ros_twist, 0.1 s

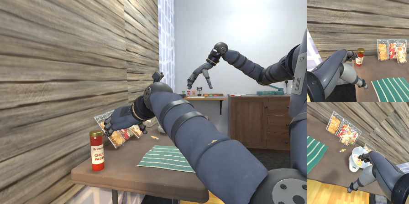R 485 -358 293, 0 0 -100, 100 0 0, 96, tips 15 -12 123, 21 106 124, 4 106 125, -13 107 122, -28 104 102. L 601 177 181, 31 -62 -72, -94 -31 -14, 94, tips 15 8 124, 21 -101 126, 4 -101 126, -12 -102 122, -28 -101 104. Camera 256 674 337, 45 -89 -12, -90 -45 -3

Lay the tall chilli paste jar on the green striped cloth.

right_twist: {linear: {x: 0.000, y: 0.000, z: 0.000}, angular: {x: 0.00, y: 0.00, z: 0.00}}
right_gripper: {position: 0.096}
right_thumb: {thumb_x: 0.000, thumb_y: 0.000, thumb_z: 0.000}
right_index: {index_x: 0.000, index_y: 0.000, index_z: 0.000}
right_middle: {middle_x: 0.000, middle_y: 0.000, middle_z: 0.000}
right_ring: {ring_x: 0.000, ring_y: 0.000, ring_z: 0.000}
right_little: {little_x: 0.000, little_y: 0.000, little_z: 0.000}
left_twist: {linear: {x: 0.106, y: 0.073, z: -0.065}, angular: {x: -0.67, y: -0.24, z: 0.23}}
left_gripper: {position: 0.094}
left_thumb: {thumb_x: 0.000, thumb_y: 0.000, thumb_z: 0.000}
left_index: {index_x: 0.000, index_y: 0.000, index_z: 0.000}
left_middle: {middle_x: 0.000, middle_y: 0.000, middle_z: 0.000}
left_ring: {ring_x: 0.000, ring_y: 0.000, ring_z: 0.000}
left_little: {little_x: 0.000, little_y: 0.000, little_z: 0.000}
